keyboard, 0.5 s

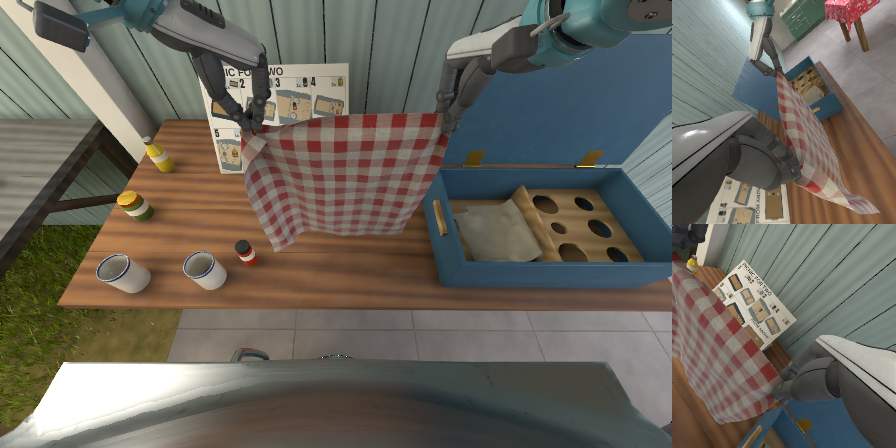R 156 228 313, -2 100 0, -25 0 97, 0, tips 15 47 124, 23 53 127, 3 46 124. L -118 223 316, 1 100 0, -95 1 -32, 0, tips 18 -39 125, 22 -52 126, 4 -41 123. Base. Head 0 57. Camera 628, 0 84 54, 100 0 0

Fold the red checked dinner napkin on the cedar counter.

R> d2 r1 l1 L> a1 f1 q1 middle 0 -1 1
